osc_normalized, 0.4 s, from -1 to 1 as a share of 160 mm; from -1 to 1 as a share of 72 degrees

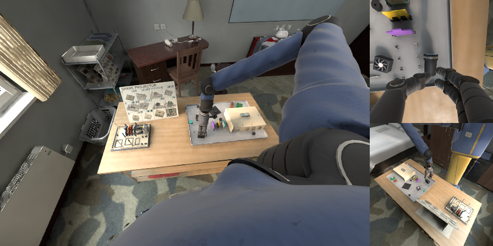R 524 -360 903, 0 1 -100, -88 48 0, 8, tips 0 -12 176, 15 19 179, -15 19 178. Base. Head -26 53. Camera 123 -41 1644, 54 -26 -80, -43 -90 0

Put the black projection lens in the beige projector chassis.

[-0.022, -0.040, -0.007, -0.001, 0.001, 0.016, 0.91, 0.000, 0.000, 0.000, 0.000, 0.000, 0.000, 0.000, 0.000, 0.000, 0.000, 0.000, 0.000, 0.000, 0.000]
